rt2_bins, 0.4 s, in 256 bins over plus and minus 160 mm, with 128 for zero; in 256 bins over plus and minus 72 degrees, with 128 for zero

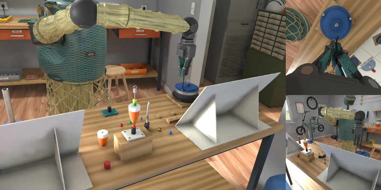R 689 287 183, 1 1 -100, 98 21 1, 3. Camera 1502 -578 613, -72 54 -44, 58 81 5

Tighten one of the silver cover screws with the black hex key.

0 121 129 128 128 128 50 255
